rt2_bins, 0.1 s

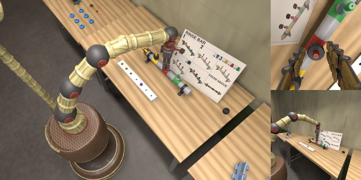R 728 -93 117, 0 0 -100, -80 -60 0, 49. Base. Camera 163 -658 1208, 23 43 -87, 81 -58 -7

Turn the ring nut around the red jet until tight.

0 128 128 128 128 128 128 207 128 128 128
